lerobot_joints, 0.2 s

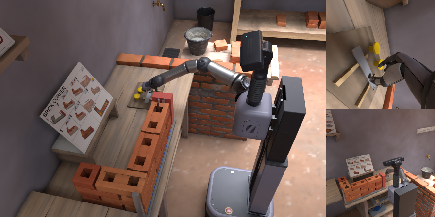R joints 103 31 39 58 -106 -36 39, 688 -316 64, 4 -45 -89, 100 4 3, 20, tips 13 17 105, 12 63 105, 5 36 62, -8 34 56. Torso joints 680. Base. Camera 179 996 1344, 21 -66 -72, -97 -23 -7
{"j1.pos": 103.2, "j2.pos": 30.6, "j3.pos": 39.1, "j4.pos": 57.8, "j5.pos": -105.8, "j6.pos": -35.5, "j7.pos": 38.6, "grip.pos": 25, "thumb_x.pos": 12.9, "thumb_y.pos": 16.6, "thumb_z.pos": 104.7, "index_x.pos": 12.4, "index_y.pos": 62.8, "index_z.pos": 105.1, "middle_x.pos": 4.9, "middle_y.pos": 36.2, "middle_z.pos": 61.9, "ring_x.pos": -8.5, "ring_y.pos": 33.8, "ring_z.pos": 55.9, "t1.pos": 679.9, "forward.pos": 0.0, "left.pos": 0.0, "turn_left.pos": 0.0}

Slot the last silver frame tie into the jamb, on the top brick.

{"j1.pos": 101.4, "j2.pos": 29.3, "j3.pos": 38.7, "j4.pos": 56.3, "j5.pos": -106.2, "j6.pos": -35.4, "j7.pos": 39.7, "grip.pos": 25, "thumb_x.pos": 13.0, "thumb_y.pos": 16.4, "thumb_z.pos": 104.7, "index_x.pos": 12.2, "index_y.pos": 62.8, "index_z.pos": 105.1, "middle_x.pos": 4.9, "middle_y.pos": 36.2, "middle_z.pos": 61.8, "ring_x.pos": -7.9, "ring_y.pos": 34.2, "ring_z.pos": 55.6, "t1.pos": 679.8, "forward.pos": -0.1, "left.pos": -0.2, "turn_left.pos": 0.0}
